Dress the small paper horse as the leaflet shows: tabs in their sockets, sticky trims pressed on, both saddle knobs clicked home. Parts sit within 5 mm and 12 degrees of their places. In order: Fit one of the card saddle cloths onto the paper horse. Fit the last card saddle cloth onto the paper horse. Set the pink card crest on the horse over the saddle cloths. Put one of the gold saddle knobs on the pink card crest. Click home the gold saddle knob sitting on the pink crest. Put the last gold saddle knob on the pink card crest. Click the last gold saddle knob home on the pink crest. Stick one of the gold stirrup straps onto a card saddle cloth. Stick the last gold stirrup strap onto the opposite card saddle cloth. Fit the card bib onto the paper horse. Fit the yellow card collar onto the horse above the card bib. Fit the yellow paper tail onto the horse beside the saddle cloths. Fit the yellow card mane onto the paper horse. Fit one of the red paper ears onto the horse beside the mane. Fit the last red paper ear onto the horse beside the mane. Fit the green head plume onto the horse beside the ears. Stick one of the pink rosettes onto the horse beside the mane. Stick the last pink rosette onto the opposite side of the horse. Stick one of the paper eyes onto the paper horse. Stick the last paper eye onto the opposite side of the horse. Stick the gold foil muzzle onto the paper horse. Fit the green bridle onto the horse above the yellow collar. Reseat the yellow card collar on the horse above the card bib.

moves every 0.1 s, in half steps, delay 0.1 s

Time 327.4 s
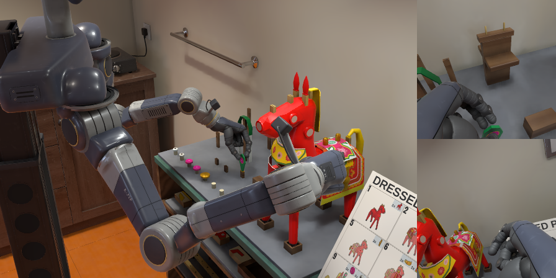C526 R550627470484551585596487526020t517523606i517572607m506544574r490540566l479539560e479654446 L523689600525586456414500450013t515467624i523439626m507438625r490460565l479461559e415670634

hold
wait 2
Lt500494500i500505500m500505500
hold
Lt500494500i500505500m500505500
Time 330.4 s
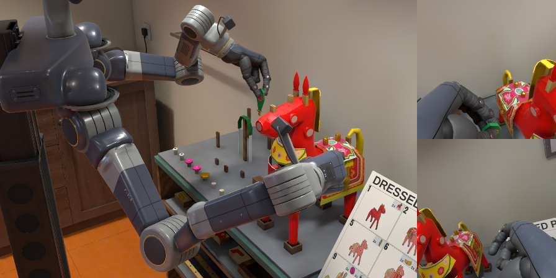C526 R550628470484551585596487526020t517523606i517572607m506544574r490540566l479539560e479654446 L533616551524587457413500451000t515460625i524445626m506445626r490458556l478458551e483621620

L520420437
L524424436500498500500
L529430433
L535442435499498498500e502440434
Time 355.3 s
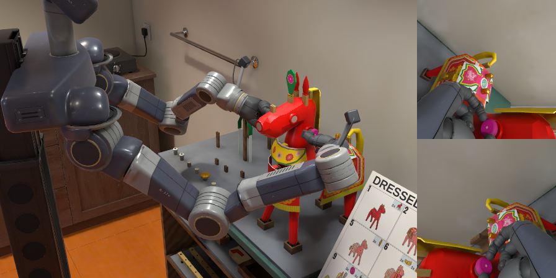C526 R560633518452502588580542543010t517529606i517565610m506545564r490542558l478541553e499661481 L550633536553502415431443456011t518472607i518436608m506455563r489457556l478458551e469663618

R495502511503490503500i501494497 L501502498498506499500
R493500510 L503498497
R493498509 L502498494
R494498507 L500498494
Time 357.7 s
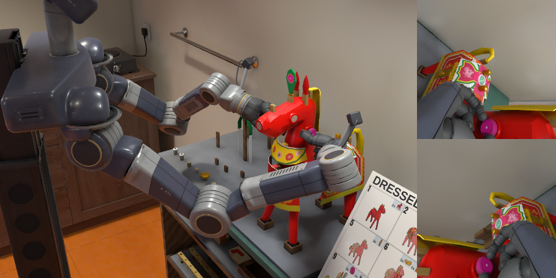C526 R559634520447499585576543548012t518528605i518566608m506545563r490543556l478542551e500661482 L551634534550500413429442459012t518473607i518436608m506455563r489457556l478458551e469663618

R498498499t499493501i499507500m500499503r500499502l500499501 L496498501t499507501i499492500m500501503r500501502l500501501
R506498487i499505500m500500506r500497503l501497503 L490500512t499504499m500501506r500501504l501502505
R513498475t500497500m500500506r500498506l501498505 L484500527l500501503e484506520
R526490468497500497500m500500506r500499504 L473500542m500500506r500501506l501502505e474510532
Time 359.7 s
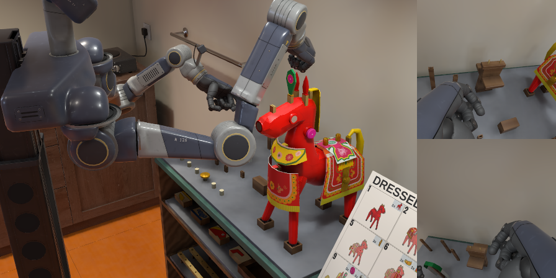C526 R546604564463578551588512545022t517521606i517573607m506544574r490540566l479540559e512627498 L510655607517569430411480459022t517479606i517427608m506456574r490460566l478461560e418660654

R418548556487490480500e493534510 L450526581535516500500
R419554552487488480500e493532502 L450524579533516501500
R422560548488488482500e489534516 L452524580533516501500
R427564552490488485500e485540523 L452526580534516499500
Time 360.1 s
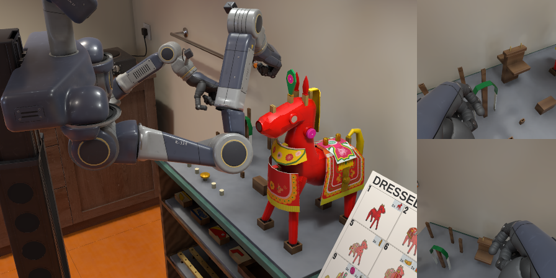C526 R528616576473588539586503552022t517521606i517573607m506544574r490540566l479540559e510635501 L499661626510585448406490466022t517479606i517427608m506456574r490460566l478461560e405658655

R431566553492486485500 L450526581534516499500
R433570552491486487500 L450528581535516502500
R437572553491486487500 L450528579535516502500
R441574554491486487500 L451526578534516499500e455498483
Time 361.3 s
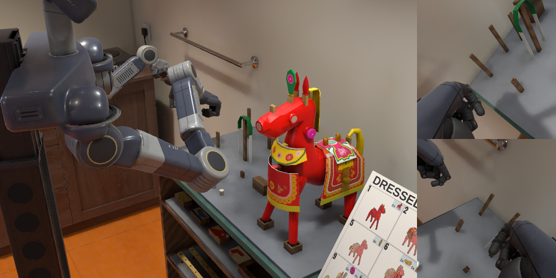C526 R490666613491599513565496576022t517521606i517573607m506544574r490540566l479540559e496656519 L475676669503600499400503491022t517479606i517427608m506456574r490460566l478461560e387666644

R445578553493486490500
R447578554493486490500
R448578552493486490500
R454574543494488490500
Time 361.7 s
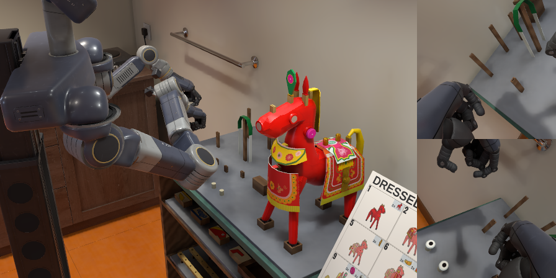C526 R479684625498600506556497583022t517521606i517573607m506544574r490540566l479540559e489658527 L475676669503600500400503491022t517479606i517427608m506456574r490460566l478461560e387666644

R464566531498490493500
R481552517499494498500
R492536506
R498516501
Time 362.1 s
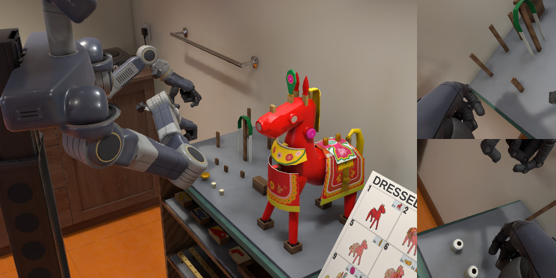C526 R473697631501600502550497587022t517521606i517573607m506544574r490540566l479540559e482661533 L475676669503600500400503491022t517479606i517427608m506456574r490460566l478461560e387666644

hold
hold
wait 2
R501498496
hold
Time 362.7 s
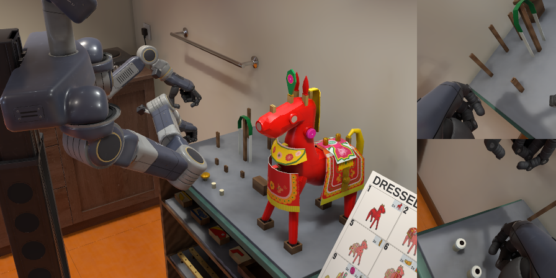C526 R473699632501600503550497586022t517521606i517573607m506544574r490540566l479540559e482661533 L475676669503600500400503491022t517479606i517427608m506456574r490460566l478461560e387666644

hold
hold
R499508498501500498500t500501500
R499520498t500503499i500497499m500500499r500500499
R499524498t500503500i500497500m500499500r500501500
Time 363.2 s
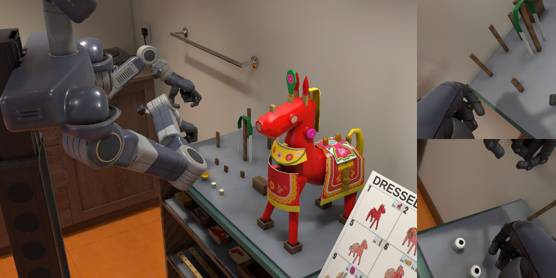C526 R473699632502600503550497586022t517521606i517573607m506544574r490540566l479540559e482662532 L475676669503600500400503491022t517479606i517427608m506456574r490460566l478461560e387666644

R501520498t500502500i500499500
R499518498t500504499i500497499m500500498r500500498l500500498
R499514498t500499500i500499500m500501500r500499500l500499500
R498508499t500501500i500497500m500500499r500500499
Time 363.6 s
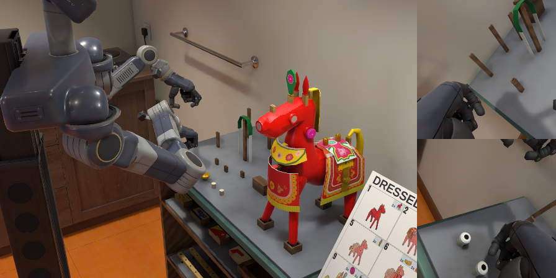C526 R473704632502600503550497586017t517524606i517570607m506543574r490541566l479540559e481664531 L475676669503600500400503491022t517479606i517427608m506456574r490460566l478461560e387666644

Ri500499501m500500502r500500501
Rt500502500i500498500m500500501
Rt500501500i500500501
Rt500503500i500496500 Lt500496500i500504500
Rt501504500i501496500 Lt500498499i500502499m500500499
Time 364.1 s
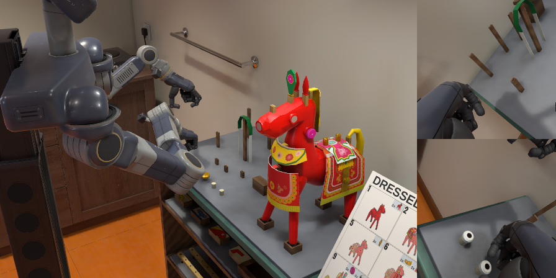C526 R473706632502600503550497586015t517526606i517568608m506544574r490540566l479539559e480664531 L475676669503600500400503491022t517479606i517427608m506456574r490460566l478461560e387666644

Ri501495500 Lt500495499i500504499m500500498r500500498l501500498
Rt500503500i500495500 Lt500499500i500501500m500501500r501500500l501500500
Rt500502500i500495500 Lt500499500i501503500m500500499r500500499l500500499
Rt500502500i500495500 Lt500500501i500501501m500500501r500500501l500500501
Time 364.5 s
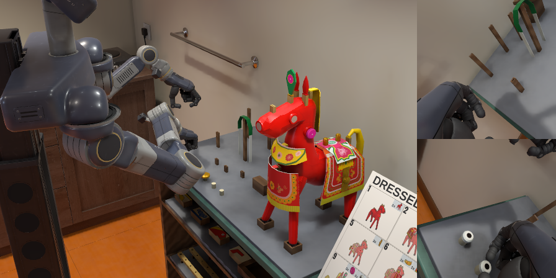C526 R473706632502600503550497586008t517530606i518562608m506544574r490540566l479539559e480664531 L475676669503600500400503491016t517475606i517431607m506457574r490460565l479461559e387666644

Rt500503500i501495500 Lt500499500i500502500
Rt500503500i500501500 Lt500495499i500505499m500500498r500500498l500500499
Rt500500499i500498499 Lt500499500i500499500m500500501r500500501l500500501
Rt501503498i501495497m500500499r500500499l500501499 Li500499500m500500501r500500501
Rt501505497i502492496m500500497r500500497l501500497 L501498498l500500501
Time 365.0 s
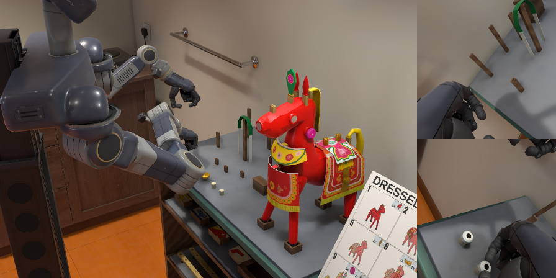C526 R473705632502600503550497586005t517532607i518560608m506544574r490540566l479539559e480664531 L475676669503600500400503491012t517473606i517434607m506456573r490460565l479461559e387666644

Rt501507497i502491496
R499496498m500500497r500500497l501501497 L497498495
R499484498m500500497r500500497l501501497 L494506486e504520485
R500466494m500500497 L489516472e512542466
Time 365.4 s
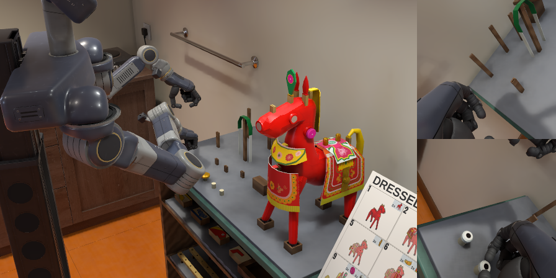C526 R473705632502600503550497586005t518532606i519560608m506544571r490540563l479539556e480664531 L476676668503600500400503491015t517474606i517432607m506457574r490460566l478461560e387666644

R510448478503502503500i501491495m500500497r500500497l500500498e522490488 L482528453e517562440
R520434460506506508500e531496471 L476540439502500501500e522576415
R528426446509508513500m500500497r500501497l500500498e533502457 L473548428e536584388
R531424436508508515500 L472550423e553582363
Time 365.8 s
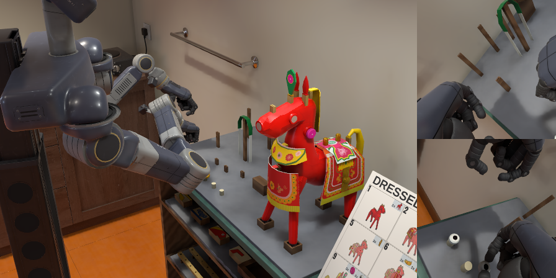C526 R475695628499600505552496585005t518532607i518560608m506544568r490540560l479540554e485663528 L472682660504600500400504491015t517474606i517432607m506457574r490460566l478461560e391679631

R532422430509510513500 L474550432e573566354
R532420430511510513500t500507496m500500497r499501498l500501499 L478550444e579544360
R533420428510510515500 L488544463e562522397
R533420428510510515500 L494534484e538508440
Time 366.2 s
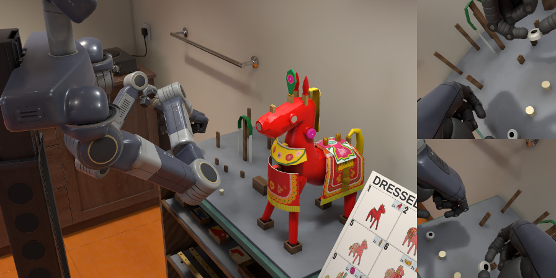C526 R482678613490599514558495581005t518532607i518560608m506544565r490541557l479540552e491664517 L467694645504600501401504491015t517474606i517432607m506457574r490460566l478461560e405693599

R531422428511510513500m500501499r500502499l500501499 L497520495
R531422426511510513500
R532422424511510513500
R532422424511510513500
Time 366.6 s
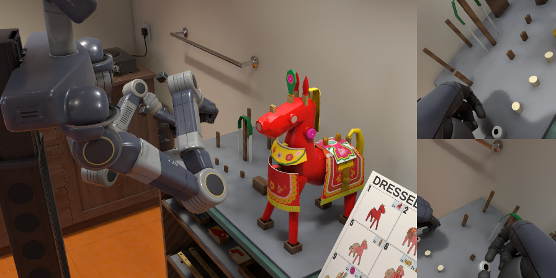C526 R489661598481595524565494576005t518532607i518560608m506545563r490543556l478542551e495664507 L466699643503600500400503491015t517474606i517432607m506457574r490460566l478461560e411694590

R530422423511510513500
R530422423513510514500
R529424421513510514500
R529426421513510514500e525472455
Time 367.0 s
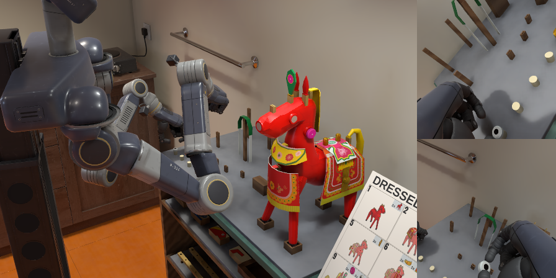C526 R496644582474590534572494570005t518532607i518560608m506545563r490543556l478542551e498662500 L466699643503600500400503491015t517474606i517432607m506457574r490460566l478461560e410694591

R529426421513512514500e534454431
R529426419513512514500e533446412
R530428417513510514500e524444401
R530430417515510515500e510452405
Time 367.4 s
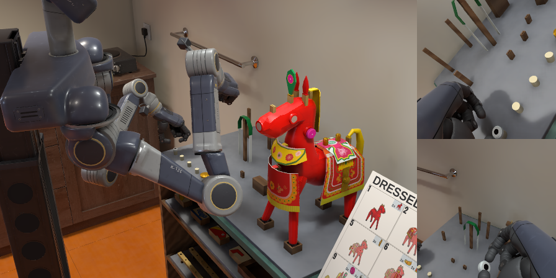C526 R501630567470585544577495563005t518532607i518560608m506545563r490543556l478542551e504654486 L466699643503600500400503491015t517474606i517432607m506457574r490460566l478461560e411694591

R530430417515510515500e500458411
R530434415514512516500t499506496i501492496e494470426
R533438414516512517500t499505497i501493497e487478436
R535444414518512518500t500506497i502492496e479482434
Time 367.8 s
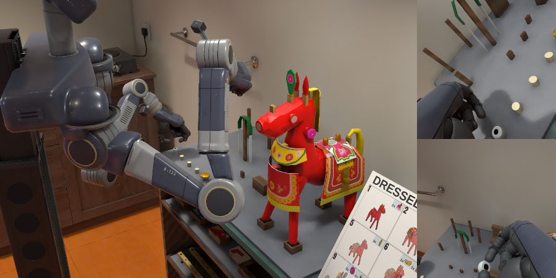C526 R509612547465574557584498555005t518532607i518560608m506545563r490543556l478542551e505644467 L466699643503600500400503491015t517474606i517432607m506457574r490460566l478461560e410694591

R540452411519512520500t500505497i502493496e477494443
R545462409520510524500t500502498i501495497e473502449
R553482415521510527500m500500501r500500501l500500501e467512449
R559502423521510527500m500500502e470524467
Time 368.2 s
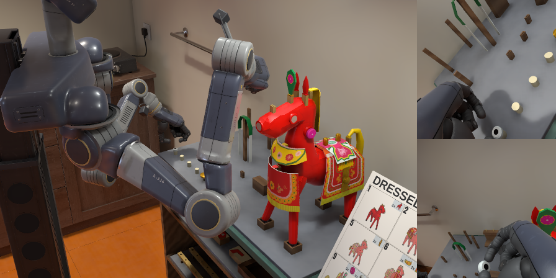C526 R518601528460559570588504547005t518532607i519560609m506545563r490543556l478542551e500643454 L466698643503600500400503491015t517474606i517432607m506457574r490460566l478461560e411694590

R562520435521510529500t500503498e477534487
R565534448521508529500i501495498
R568546459523506529500r500500501
R571554468523506529500l501499501
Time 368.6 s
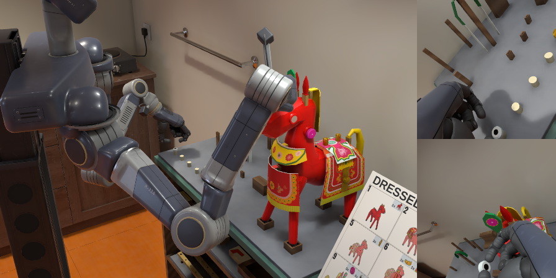C526 R531604514454537581589516543005t518532607i518560608m506545564r490543557l478542552e494649449 L466698643503600500400503491015t517474606i517432607m506457574r490460566l478461560e410694591

R571560477520506531500
R568562482518504530500
R551556498516504525500
R529544515513504518500i501494497
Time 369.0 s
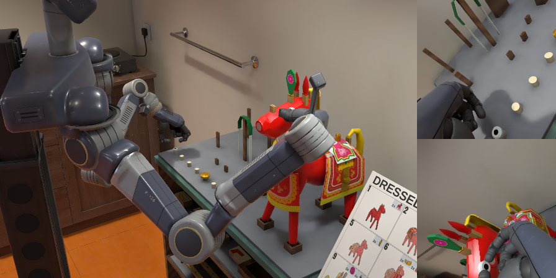C526 R547616508452512587585529544005t518532607i518560609m506545565r490543558l479541552e492656453 L466698643503600501400503491015t517474606i517432607m506457574r490460566l478461560e410694591

R506524524507502510500i501495497r500500499
R490506526
R487498517
Rr500499500
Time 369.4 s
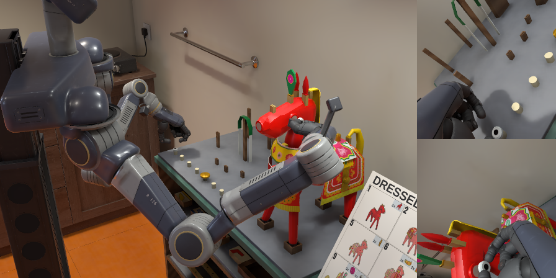C526 R551622512452501588583534544005t518532607i518560609m506545565r490543557l479541552e491661457 L466698643503600500400503491015t517474606i517432607m506457574r490460566l478461560e411694591

hold
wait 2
R498498501
R497498503 L498500501
R496500505 L497500503
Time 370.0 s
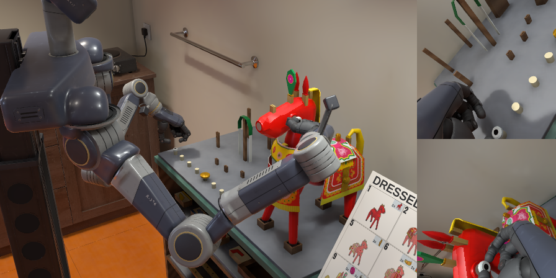C526 R550622513452502588583534544005t518532607i518560609m506545565r490542558l479541552e491661457 L466698643503600500400503491015t517474606i517432607m506457574r490460566l478461560e410694591

hold
hold
L498500499
hold
L498504499
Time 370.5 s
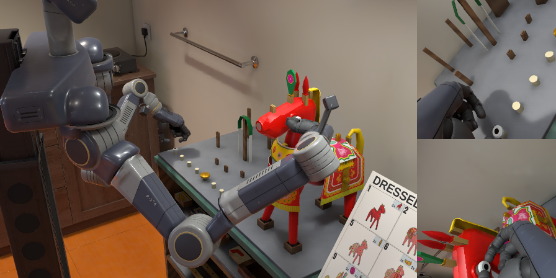C526 R550622513452502588583534544005t518532607i518560609m506545565r490542558l479541552e491662457 L466699643503600500400503491015t517474606i517432607m506457574r490460566l478461560e410694591

L498514499
L498520499
L499522498
L500522500
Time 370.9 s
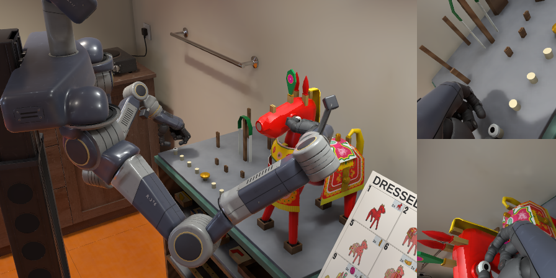C526 R550622513452502588583534544005t518532607i518560609m506545565r490542558l479541552e491662457 L466702643503600500400503491015t517474606i517432607m506457574r490460566l478461560e412694588

L500518500
L498514499
hold
hold
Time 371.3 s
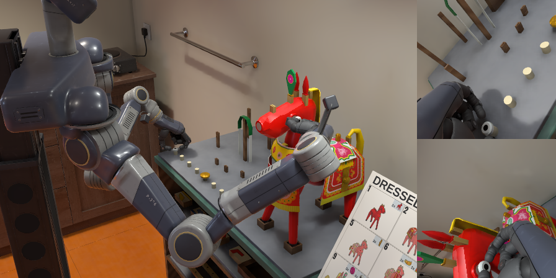C526 R550622513452502588583534544005t518532607i518560609m506545565r490542558l479541552e491662457 L466706643503600500400503491015t517474606i517432607m506457574r490460566l478461560e414694584

hold
Lt500495500i500504500
hold
Lt501496500i501505500
Lt501498500i501505500
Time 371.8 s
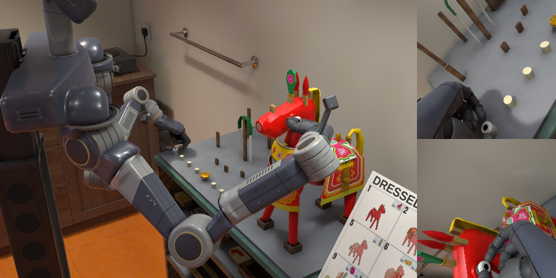C526 R550622513452502588583534544005t518532607i518560609m506545565r490542558l479541552e491662457 L466706643503600500400503491009t517470606i518435607m506457574r490460566l478461560e414694584

hold
Lt500498500i500505500
Lt500498500i500502500
Lt500497500i500499500
Lt500500499i500502499r500500499
Lt500498498i500504498m500500498r500500497l501500498
L500496500i501505498m500500497
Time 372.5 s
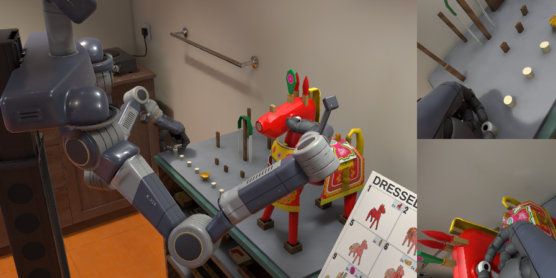C526 R550622513452502588583534544005t518532607i518560609m506545565r490542558l479541552e491662457 L466705643503600501400503491005t518467607i518439608m506457574r490460566l478461560e414694584

L498482499i501505498m500500497r500500497l501500497
L502464492496498499500t500496498i501505498m500500497r500500497
L515456475488494499500m500500497l500500498e485502537
L531450457480490498500t500497499m500500497r500500497l500500498e490500543
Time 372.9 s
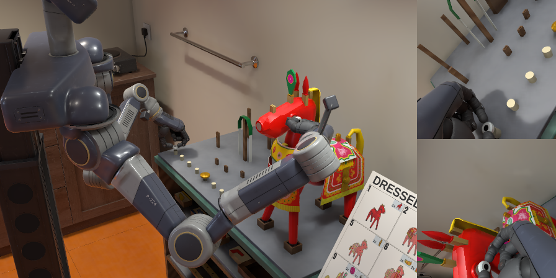C526 R550622513452502588583534544005t518532607i518560609m506545565r490542558l479541552e491662457 L466703643503600500400503491005t518468606i518440608m506456571r490460563l479461557e412694587

L542446441471488500500m500500497l500500498e493498548
L546446434467484499500t501497498m500500497r500499498l500499498e493496554
L547446430467482499500t501495497i501505498m500500497r500499498l501499498e496496559
L545446430465484498500i501506498m500500497r500499498l501499498e501494561
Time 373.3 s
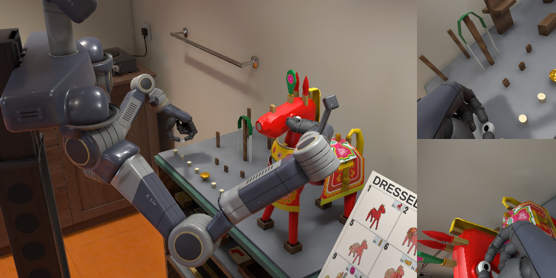C526 R550622513452502588583534544005t518532607i518560609m506545565r490542558l479541552e491662457 L475690630505598481402501481005t518468607i518440608m506456567r490460560l479460554e411694597

L547446430465484498500t500494497i501507497r500499498l500499498
L547448430465482498500t500493496m500499498r500499498
L547446428465482498500i501508495l500499499
L547446428465484498500r499499498l500499499
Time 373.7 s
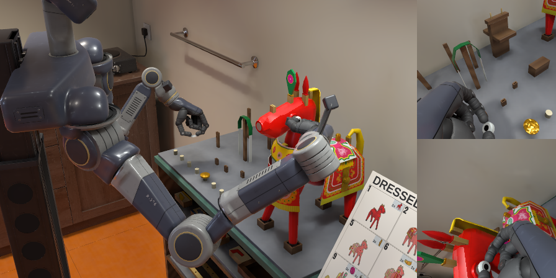C526 R550622513452502588583534544005t518532607i518560609m506545565r490542558l479541552e491662457 L486678613508590458405495469005t518468607i518440608m506456564r490458558l478459552e413692610

L545448430467484499500m500499499
L545448430465482500500
L545446430465482500500
L545448430465482498500e551480527
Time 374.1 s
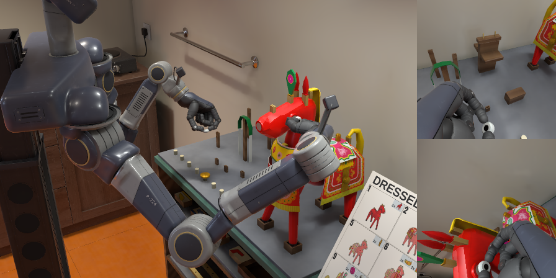C526 R550622513452502588583534544005t518532607i518560609m506545565r490542558l479541552e491662457 L497666597515577438409485460005t518468607i518440608m506455563r490458556l478458551e422688620

L545448430465484498500e551480519
L545448430467484499500
L546448428467482499500
L545450428465482498500
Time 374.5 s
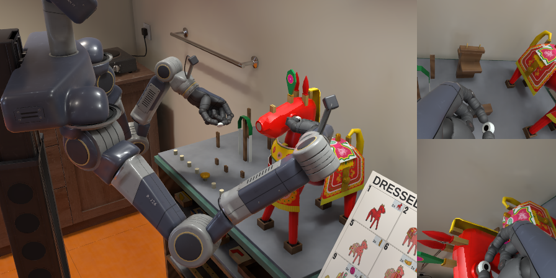C526 R550622513452502588583534544005t518532607i518560609m506545565r490542558l479541552e491662457 L508654580523559423415474454006t518468607i518440608m506455563r490458556l478458551e434684624

L546448428465482498500
L546448428467484499500
L544448427467484499500
L544448427465482498500
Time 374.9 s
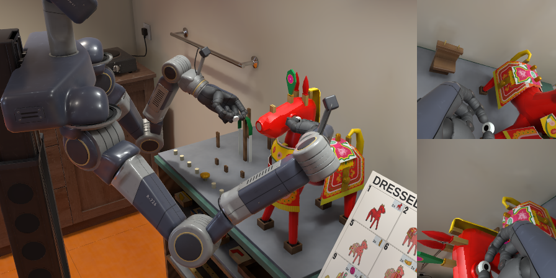C526 R550622513452502588583534544005t518532607i518560609m506545565r490542558l479541552e491662457 L519642563534539414421463452006t518468607i518440608m506455563r490458556l478458551e449679621

L544448427465482498500
L544450427467484499500
L544450427467484499500
L541456430471484500500
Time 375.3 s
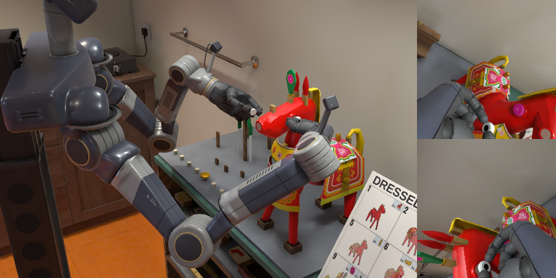C526 R550622513452502588583534544005t518532607i518560609m506545565r490542558l479541552e491662457 L529630547545517412427451453006t518468607i518440608m506455563r490458556l478458551e461674612

L536468438479488500500
L529480448486494498500e526480468
L521490462
L512498479
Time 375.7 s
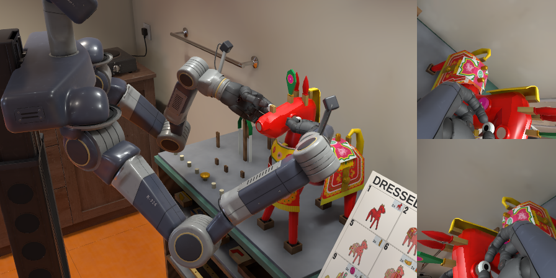C526 R550622513452502588583534544005t518532607i518560609m506545565r490542558l479541552e491662457 L538622532552502415431443456006t518468607i518440608m506455563r490458556l478458551e470669602

L503500490t500495497i501506497r500499500
L498500499t500497498i501504498
Lm500501501r500500501
Lm500501502l501501501
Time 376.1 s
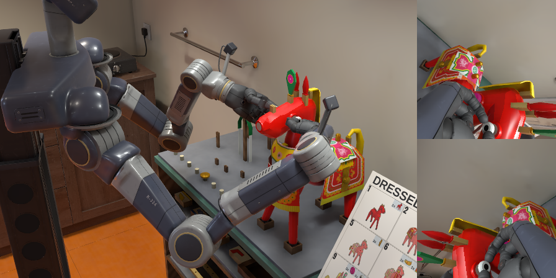C526 R550622513452502588583534544005t518532607i518560609m506545565r490542558l479541552e491662457 L540622529552501415430443456006t518468607i518440608m506455563r490457556l478458551e471668600

hold
hold
L497498503
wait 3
R495498503503498503500 L498498499498500499500
